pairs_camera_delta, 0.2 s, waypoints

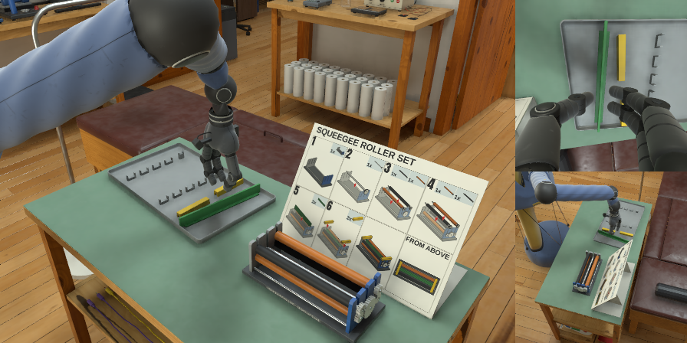R -95 24 1229, -3 83 56, -62 -45 64, 24, tips 0 -24 176, 15 22 178, -15 22 178. Base. Camera 1548, -1 -86 -51

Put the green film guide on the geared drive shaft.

position x=+0 y=+3 z=+2 rotation rx=+0.2 ry=+0.2 rz=+0.2 thumb thumb_x=+0 thumb_y=+0 thumb_z=+0 index index_x=+0 index_y=+0 index_z=+0 middle middle_x=+0 middle_y=+0 middle_z=+0 | base forward=+0 left=+0 turn_left=+0.0
